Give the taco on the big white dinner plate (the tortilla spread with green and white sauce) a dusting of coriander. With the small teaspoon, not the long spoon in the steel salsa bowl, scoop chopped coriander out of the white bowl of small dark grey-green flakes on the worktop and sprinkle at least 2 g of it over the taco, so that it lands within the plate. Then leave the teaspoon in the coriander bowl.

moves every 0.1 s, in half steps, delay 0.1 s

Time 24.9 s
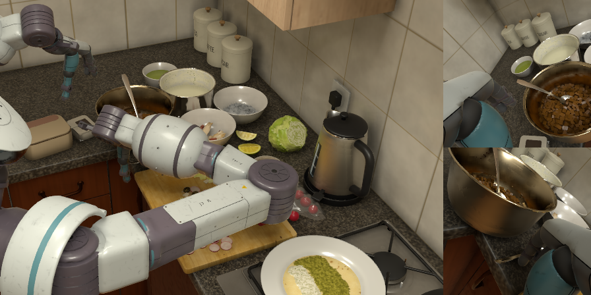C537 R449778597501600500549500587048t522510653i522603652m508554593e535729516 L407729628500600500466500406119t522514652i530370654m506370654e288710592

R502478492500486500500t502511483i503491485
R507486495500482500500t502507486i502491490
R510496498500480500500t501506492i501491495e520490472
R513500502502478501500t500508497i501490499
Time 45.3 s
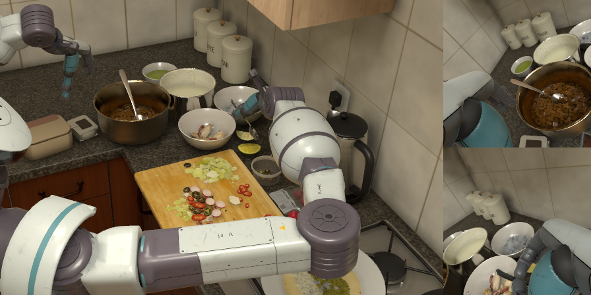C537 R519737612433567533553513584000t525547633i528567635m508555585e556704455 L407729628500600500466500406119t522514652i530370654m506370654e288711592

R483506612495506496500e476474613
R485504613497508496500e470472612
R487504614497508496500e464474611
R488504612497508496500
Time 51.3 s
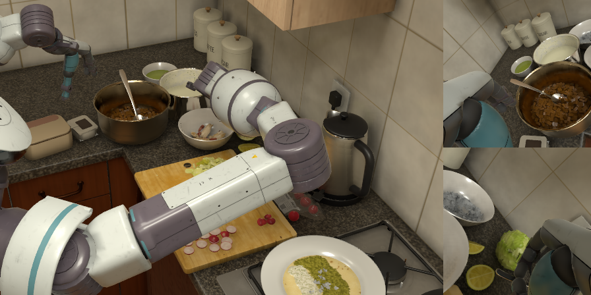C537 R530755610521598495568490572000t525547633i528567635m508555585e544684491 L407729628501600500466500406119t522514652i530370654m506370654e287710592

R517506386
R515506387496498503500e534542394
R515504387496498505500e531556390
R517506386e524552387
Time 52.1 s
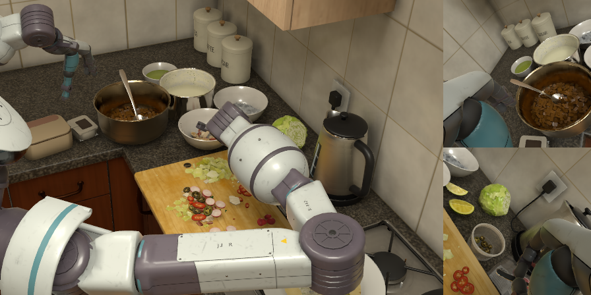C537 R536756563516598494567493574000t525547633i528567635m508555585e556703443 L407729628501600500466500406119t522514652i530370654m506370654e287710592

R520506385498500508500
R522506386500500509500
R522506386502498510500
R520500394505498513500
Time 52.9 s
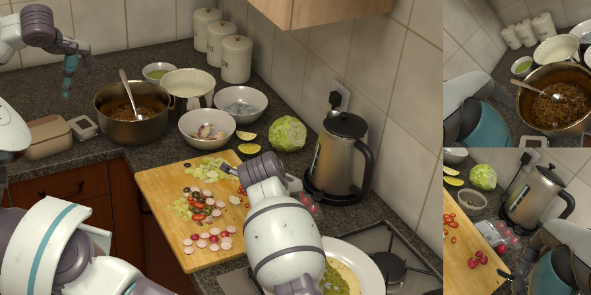C537 R543756522498600504565498576000t525547633i528567635m508555585e542729391 L407729628501600500466500406119t522514652i530370654m506370654e287710592

R517474464522494533500t501503499e454534435
R517476466523494531500e456522445
R518476468522494533500
R517476470522494533500
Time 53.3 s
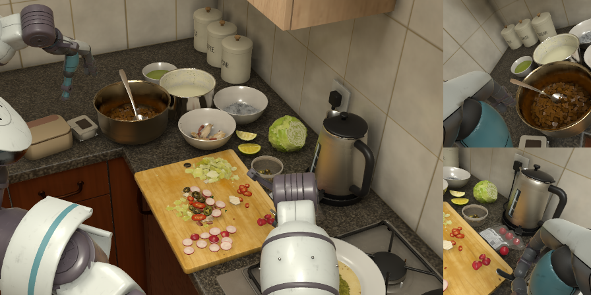C537 R545750515475595519562500578000t525547633i528567635m508555585e532737377 L407729628500600500466500406119t522514652i530370654m506370654e287710592

R518482471522494533500
R518484473522494533500e469514467
R517488475520492532500e476508475
R517488475520492532500e482520487
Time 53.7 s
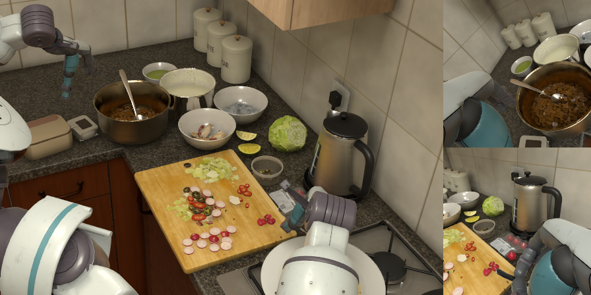C537 R548745509450581533557502582000t525547633i528567635m508555585e524742368 L407729628500600500466500406119t522514652i530370654m506370654e287710592

R520490476520490532500e487522494
R522492477519490534500e492504494
R524494478517488535500e497500496
R524494478515488534500
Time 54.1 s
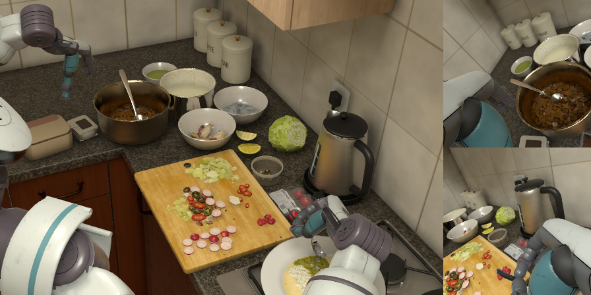C537 R551742505433564538551503586000t525547633i528567635m508555585e522745367 L407729628500600500466500406119t522514652i530370654m506370654e287710592

R527494480515488534500
R529496481512486535500
R528498483512486535500
R528500484509486531500e517512524
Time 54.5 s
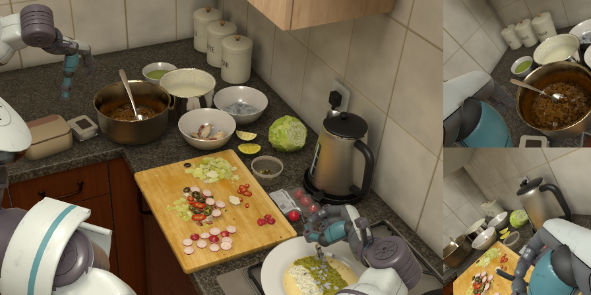C537 R556740500417542536542505591000t525547633i528567635m508555585e524747369 L407729628500600500466500406119t522514652i530370654m506370654e287710592

R524500487507488526500e515512523
R517500493505492518500
R506500496503496508500
hold
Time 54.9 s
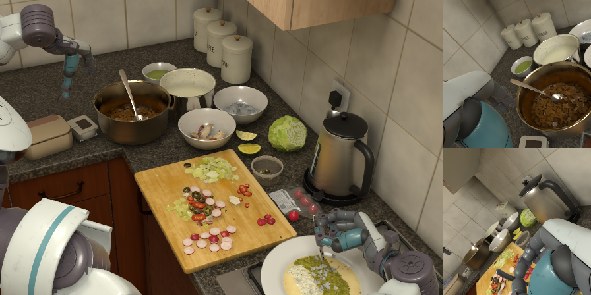C537 R560740498409526532534507594000t525547633i528567635m508555585e527749373 L407729628500600500466500406119t522514652i530370654m506370654e287710592

hold
hold
hold
hold
R486492524498504495500
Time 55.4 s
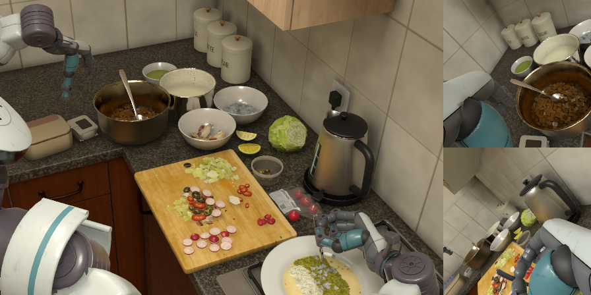C537 R560740498409525531534507594000t525547633i528567635m508555585e527749374 L407729628500600500466500406119t522514652i530370654m506370654e287710592

R469482550494508488500
R455474574492512480500
R450474589491514478500e517472511
R448474599490516480500e525466521
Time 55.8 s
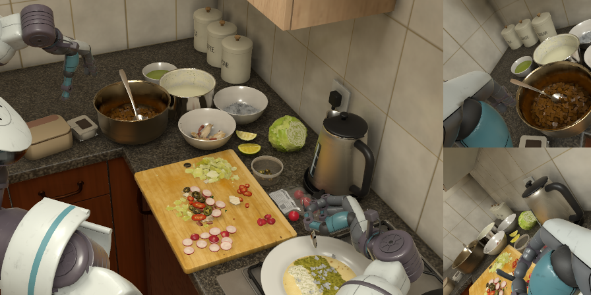C537 R554736509413535536540507591000t525547633i528567635m508555585e528745374 L407729628500600500466500406119t522514652i530370654m506370654e287710592

R452480603491518482500e531460528
R454486604491518482500e534456534
R456494605492518485500
R457498608493518488500
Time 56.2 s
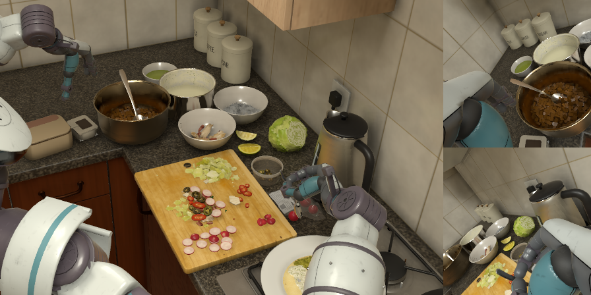C537 R544733531423549541551508586000t525547633i528567635m508555585e535737380 L407729628500600500466500406119t522514652i530370654m506370654e288710592

R460502610494518490500
R465504610494518490500
R466504610494518490500
R468506611493518492500
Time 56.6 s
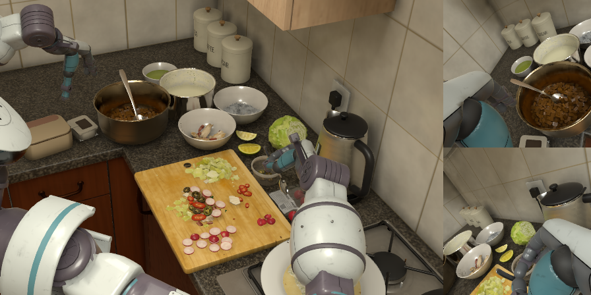C537 R537734554432556547561509579000t525547633i528567635m508555585e544726393 L407729628500600500466500406119t522514652i530370654m506370654e287710592

R470504612493520492500
R472504613493520492500
R474504614495518493500
R476504613494518495500e526460617 Le499500502
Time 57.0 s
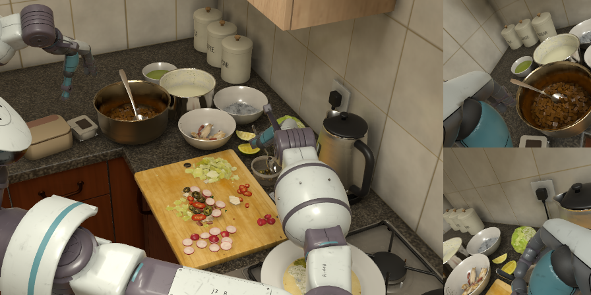C537 R531735577441562551571510570000t525547633i528567635m508555585e552717414 L407729628500600500466500406119t522514652i530370654m506370654e288710592

R476506613494518495500
R478502614494518495500
R478506614494518495500
R483506614494518495500
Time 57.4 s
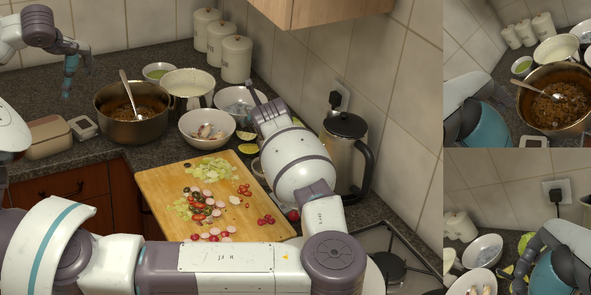C537 R527736601448566554578512561000t525547633i528567635m508555585e557709439 L407729628500600500466500406119t522514652i530370654m506370654e288710592

R483504614495518497500e490464626
R482504616495518497500e482462629
R482504616495518497500e475472630
R484506615495518497500e468476625
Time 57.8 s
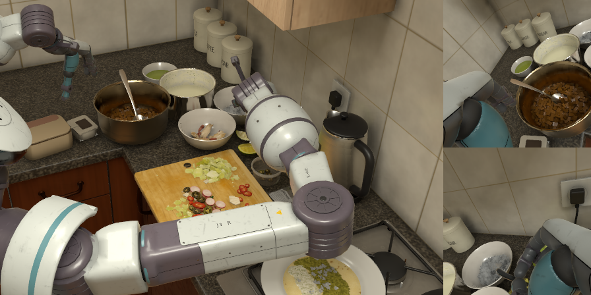C537 R523737625455570556585513551000t525547633i528567635m508555585e555702465 L407729628500600500466500406119t522514652i530370654m506370654e287710592

R487508614495518497500e461482626
R489504615496516498500e456480619
R487506614498516499500e449484620
R488510612498516499500
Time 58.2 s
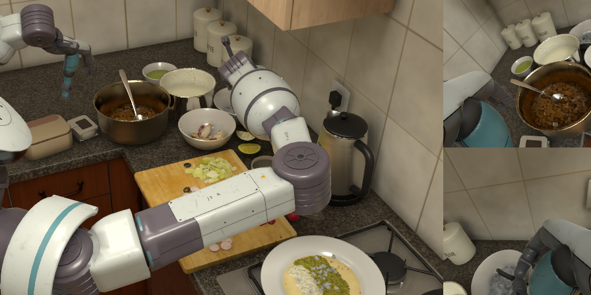C537 R521738648461572558590515541000t525547633i528567635m508555585e547698491 L407729628500600500466500406119t522514652i530370654m506370654e287710592

R490518613498516499500
R492528612498516499500e433510610
R493536610498514499500e427516609
R495540607501512498500e423518603
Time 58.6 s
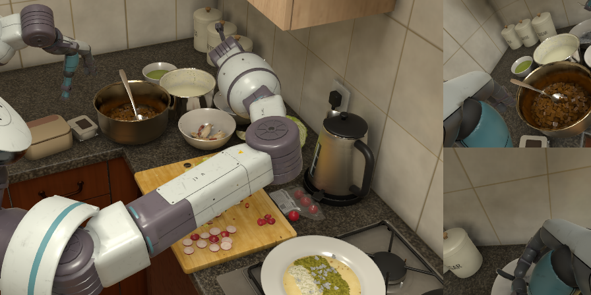C537 R519743672467573560593516532000t525547633i528567635m508555585e535699514 L407729628500600500466500406119t522514652i530370654m506370654e287710592

R499544599501512498500
R500538578501512498500
R502530556
R503514530
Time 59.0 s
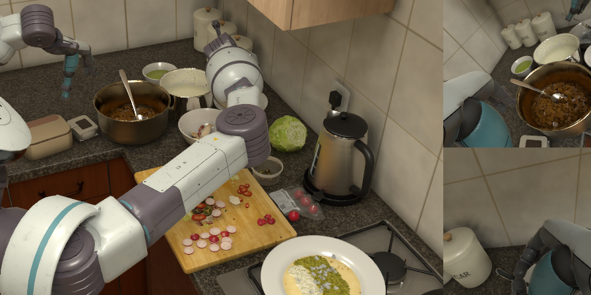C537 R518750691471573561595517526000t525547633i528567635m508555585e519704534 L407729629500600500466500406119t522514652i530370654m506370654e287710592

R502506510501504498500
hold
hold
hold
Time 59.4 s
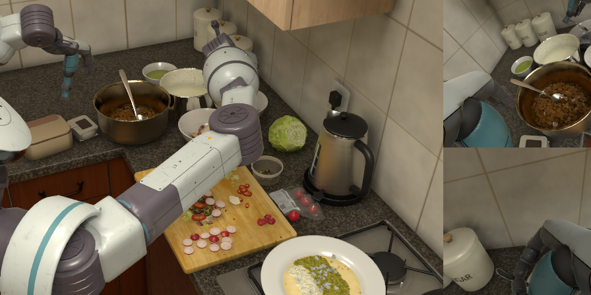C537 R518752693472573562596516524000t525547633i528567635m508555585e515706538 L407729628500600500466500406119t522514652i530370654m506370654e287710592

hold
R502500501
R502500501
R502500501
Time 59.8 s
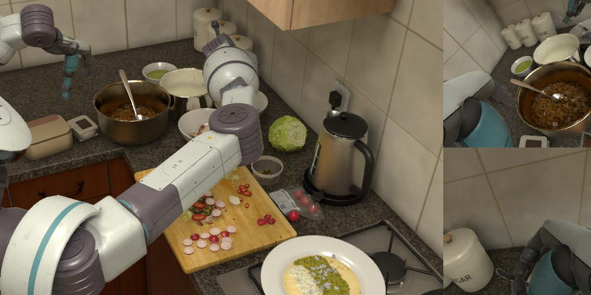C537 R519752693472573562596516524000t525547633i528567635m508555585e515706538 L407729628500600500466500406119t522514652i530370654m506370654e287710592

hold
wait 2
R500526500499498502500
R500552500501496503500e504524500
R501564498e506524496
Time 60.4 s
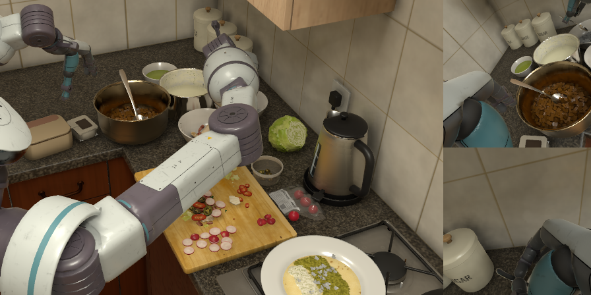C537 R519753693472573562596516524000t525547633i528567635m508555585e515707538 L407729628500600500466500406119t522514652i530370654m506370654e287710592

R502552496504500502500
R500538491500500500500
R500530487493502497500
R500522487484504492500
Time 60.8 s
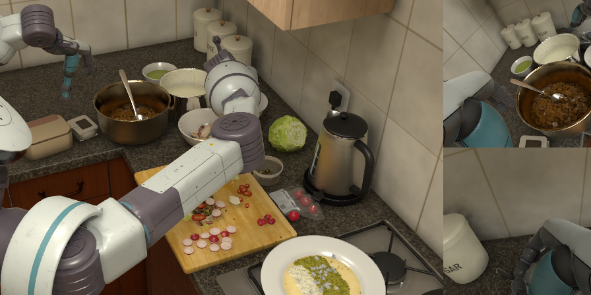C537 R519765693470572562595517526000t525547633i528567635m508555585e517712537 L407729629500600500466500406119t522514652i530370654m506370654e287710592

R500520487477506489500
R500514482477508484500
R500514478479510483500
R501510476479508483500
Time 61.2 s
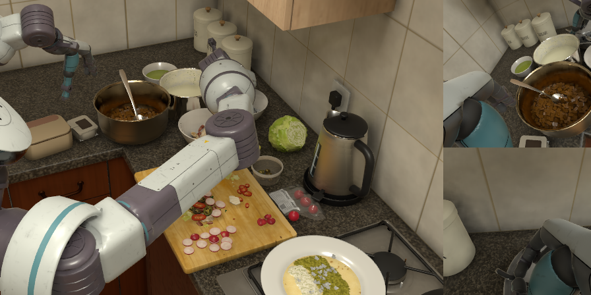C537 R519769689479582553597512520000t525547633i528567635m508555585e513710540 L407729628500600500466500406119t522514652i530370654m506370654e288710592

R500508478477506482500
R502508483471504486500e458490531
R501510489465502490500e441494538
R502506492464502491500
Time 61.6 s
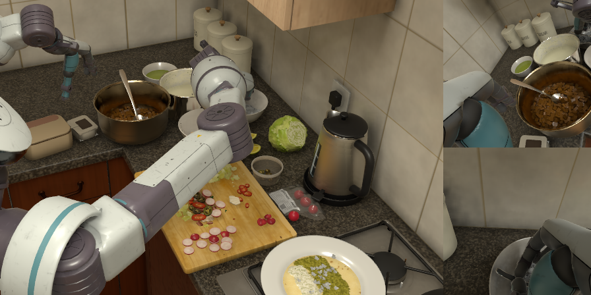C537 R520772684491591539599504514000t525547633i528567635m508555585e508708544 L407729628500600500466500406119t522514652i530370654m506370654e287710592

R501504489464500491500
R502496487470500492500
R502488487477500493500
R501484494478494494500
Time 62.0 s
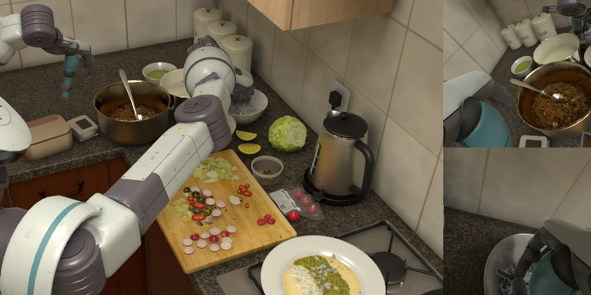C537 R521773680496599517599502513000t525547633i528567635m508555585e495709552 L407729628500600500466500406119t522514652i530370654m506370654e288710592

R497484501477488493500
R497486505473484491500
R495488506472480489500
R495490502473474487500t500503499i500497499
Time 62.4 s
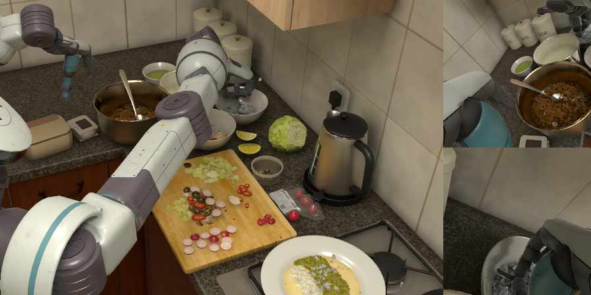C537 R521769679500600500598500520000t525547633i528567635m508555585e481711559 L407729628500600500466500406119t522514652i530370654m506370654e287710592

R496488498477474484500
R501476494485480486500
R500466491494486488500
R508456484497490492500
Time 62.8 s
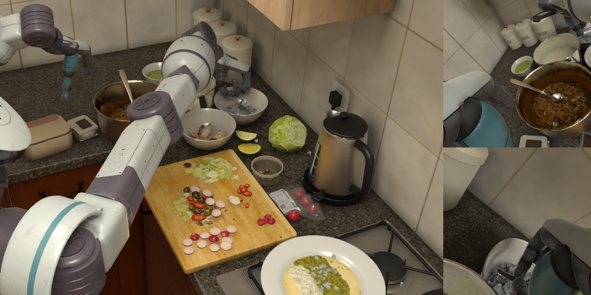C537 R520767678510598484593496536000t525547633i528567636m508555585e469714563 L407729629501600500466500406119t522514652i530370654m506370654e288710592

R509454469500492496500 L503500499
R508452457502492496500
R509464435502492496500 L500500500
R507480421501492498500
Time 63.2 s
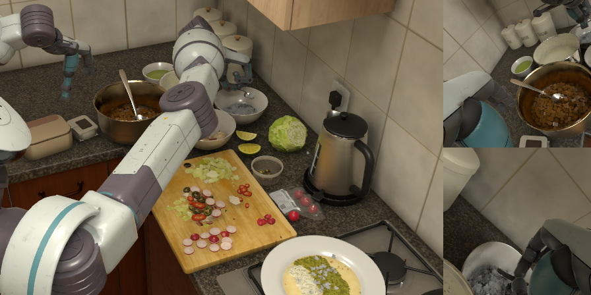C537 R522757673517597485590491543000t525548633i528567636m508555585e491701554 L407729629501600500466500406119t522514652i530370654m506370654e287710592

R505490407499492502500
R501492398499492502500 L500500500
R500496389499492502500
R504496386499492502500e589476403
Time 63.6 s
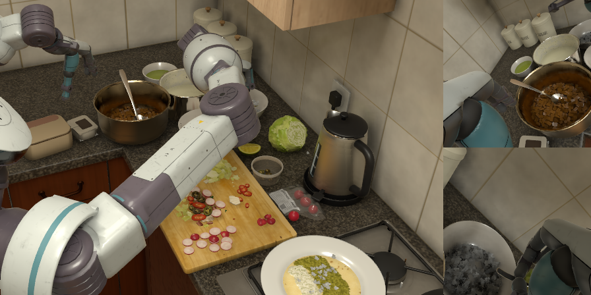C537 R523754654520597487587489549000t525548633i528567636m508555585e514692536 L407729628501600500466500406119t522514652i530370654m506370654e287710592

R507498385498492504500e578476402
R509498384497492505500e572482402
R510502383497492505500e569492400
R511502385498492504500e563496397
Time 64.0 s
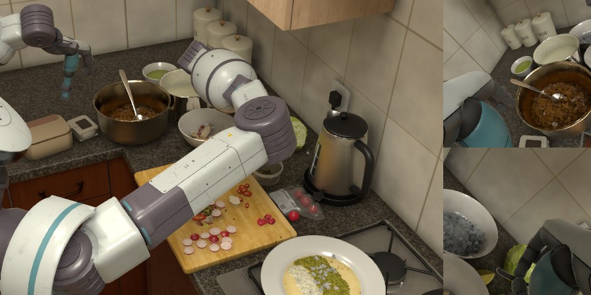C537 R524754630521597489583489554000t525548633i528567636m508555585e532688515 L407729628501600500466500406119t522514652i530370654m506370654e287710592

R511502385496492503500e557502396
R512504384496492505500e553510395
R514504384496492505500e549510390
R514504384497492505500e543516388
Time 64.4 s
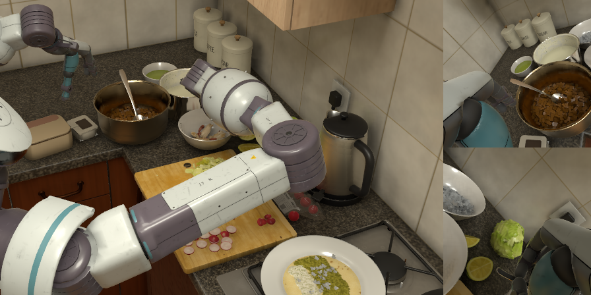C537 R526755606520597490580490560000t525548633i528567636m508555585e544688493 L407729628501600500466500406119t522514652i530370654m506370654e287710592

R514504384497492505500e538520385
R516504385498492504500
R516502385496492503500
R516506384496494505500
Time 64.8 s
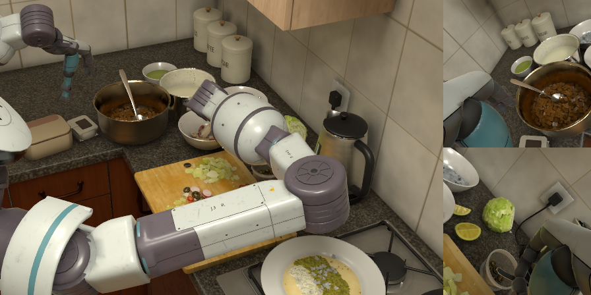C537 R529756583519598491575492565000t525548633i528567636m508555585e553693468 L407729628501600500466500406119t522514652i530370654m506370654e287710592

R520504385497494505500
R522506386499494506500
R523506384499494506500
R523506384499494506500
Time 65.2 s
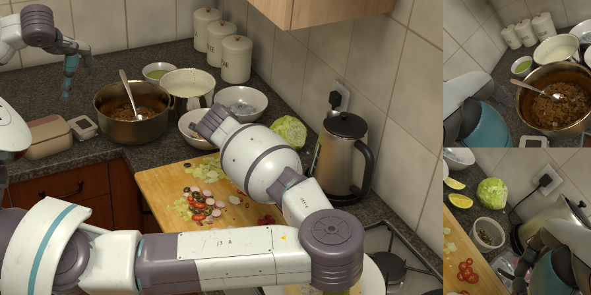C537 R532757559517598491572494569000t525548633i528567636m508555585e556704441 L407729628501600500466500406119t522514652i530370654m506370654e287710592

R520504385501494507500
R518504384502492510500
R513500391506492514500
R506494401511492519500
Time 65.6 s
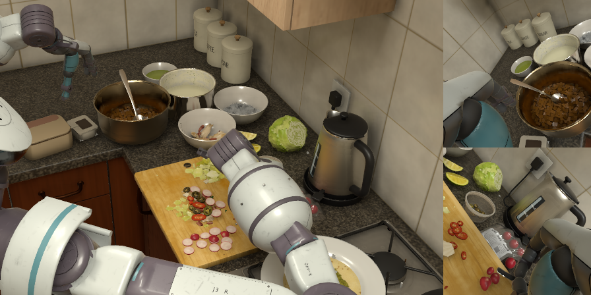C537 R536758535512599493568496573000t525548633i528567636m508555585e551719411 L407729628501600500466500406119t522514652i530370654m506370654e287710592

R501486416514492522500
R497480432518494527500e434550393
R499476446521496530500i501496498e436534407
R502474454522496533500e439538419
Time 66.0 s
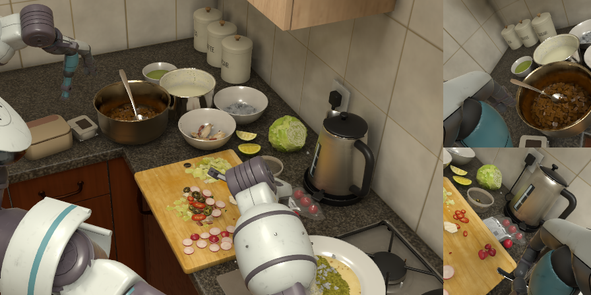C537 R536755517498600505564498577000t525548633i528567636m508555585e538734385 L407729628501600500466500406119t522514652i530370654m506370654e287710592

R506474461524496534500e443546439
R509476464523494536500e447530445
R512476466521494535500e453516450
R513480469522494533500e457522461
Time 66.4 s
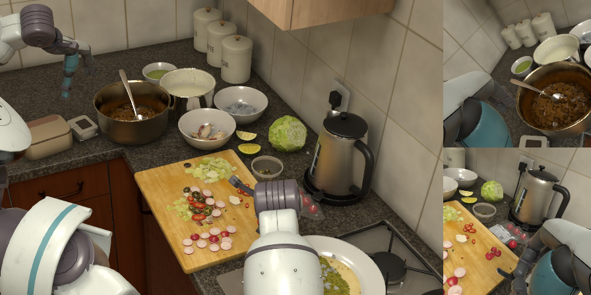C537 R535750509474595520562500579000t525548633i528567636m508555585e526741370 L407729628500600500466500406119t522514652i530370654m506370654e287710592

R514482471522494533500e462536473
R517484475522492533500e469530481
R518488476519490534500e474512476
R518492476519490534500e479506483
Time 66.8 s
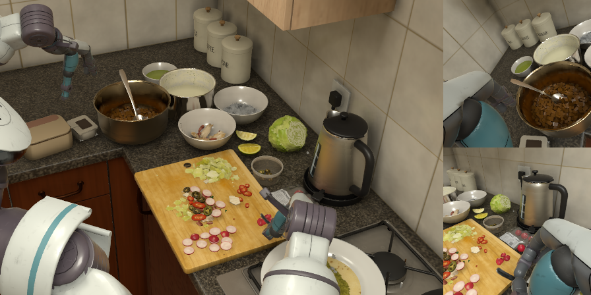C537 R537745503453582532557501582000t525548633i528567636m508555585e518747364 L407729628501600500466500406119t522514652i530370654m506370654e287710592

R520492476519490534500
R524494478517490535500e493508497
R526494479515488534500e502496501
R527496480515486534500
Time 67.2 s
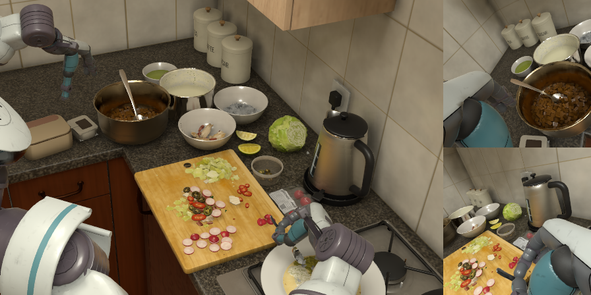C537 R541742499432563538551503586000t525548633i528567636m508555585e515749361 L407729628501600500466500406119t522514652i530370654m506370654e287710592

R529496481514486536500
R531498482512486535500
R528500483509486531500
R524500487507488528500
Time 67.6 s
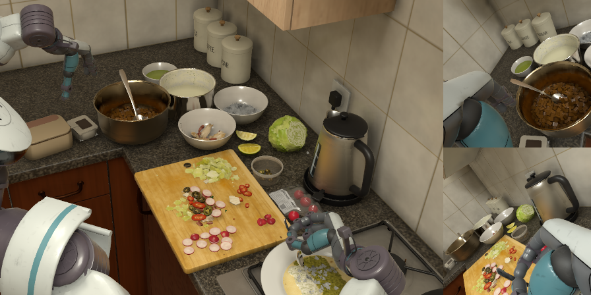C537 R546741494416541535541505591000t525548633i528567636m508555585e517750363 L407729628500600500466500406119t522514652i530370654m506370654e287710592

R515500492504492520500e512512517
Re505510509
R501500498
hold
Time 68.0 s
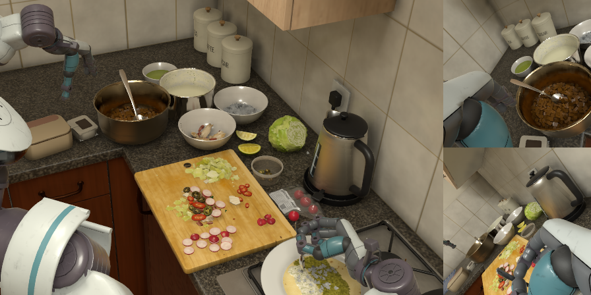C537 R549740492409527531534507594000t525548633i528567636m508555585e519752366 L407729628500600500466500406119t522514652i530370654m506370654e287710592

hold
hold
hold
R497500501
hold
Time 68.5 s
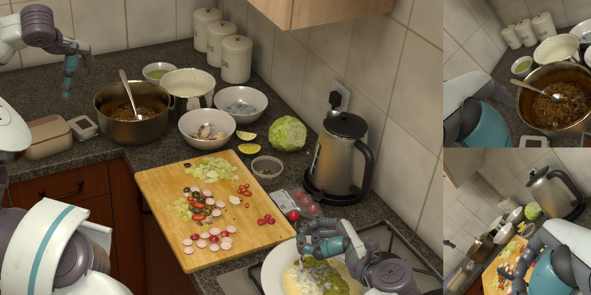C537 R549740492409527531534507594000t525548633i528567636m508555585e519752366 L407729628500600500466500406119t522514652i530370654m506370654e287710592

hold
hold
R486490524498498495500
R472482553495498487500
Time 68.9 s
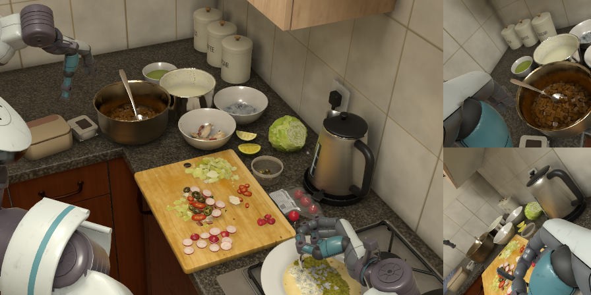C537 R548739494409528531534507594000t525548633i528567636m508555585e520752367 L407729628500600500466500406119t522514652i530370654m506370654e287710592

R459474580494496481500
R454472595493496479500e550456540
R451474605493498479500e555456551
R455480607493500479500e555454556
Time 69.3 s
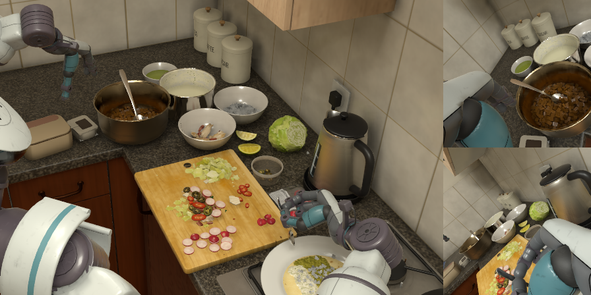C537 R541735509413541527532507594000t525548633i528567636m508555585e527745372 L407729628500600500466500406119t522514652i530370654m506370654e288710592

R458488609494502481500e553452559
R460494610494502484500e553448566
R462500610495504487500e549450568 L500500500
R464502611497506488500e547450574
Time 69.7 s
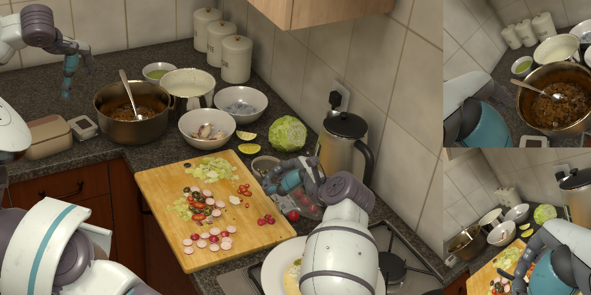C537 R532733532419553524533508594000t525548633i528567636m508555585e539735385 L407729628500600500466500406119t522514652i530370654m506370654e287710592

R466504610499506488500e544450579
R468506611499504488500
R472506613498504490500
R474504614498506490500
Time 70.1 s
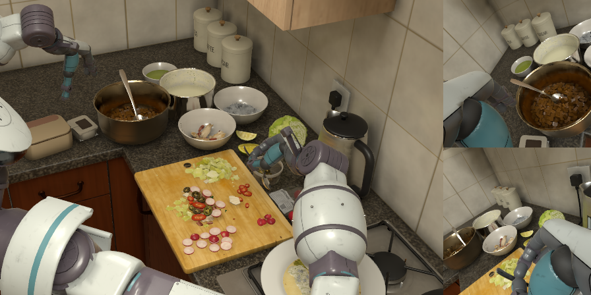C537 R525734555424560524535508593000t525548633i528567636m508555585e548724403 L407729628500600500466500406119t522514652i530370654m506370654e288710592

R474504614498506490500
R474504614498506490500
R475504615498506490500e517450608
R477506616499506493500e511446610
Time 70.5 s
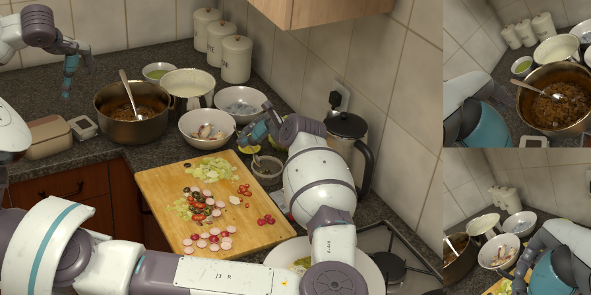C537 R520736579428565525538507592000t525548633i528567636m508555585e555714424 L407729628500600500466500406119t522514652i530370654m506370654e288710592

R480504615499504493500
R480506615499504493500
R480506615499506493500
R482506616499506493500e487464614
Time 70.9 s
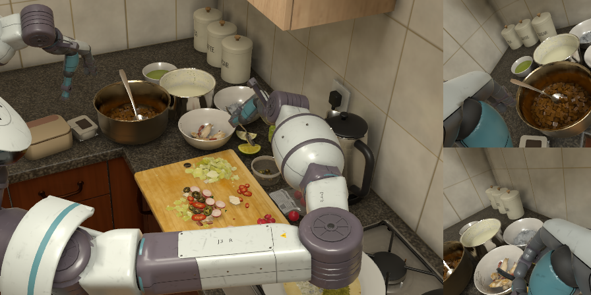C537 R516737603432569525540507591000t525548633i528567636m508555585e556704448 L407729628500600500466500406119t522514652i530370654m506370654e288710592

R484504616499506493500e480460615
R484502616499506493500e475466612
R484504615499504493500e470478612
R486506616500504496500e465484614
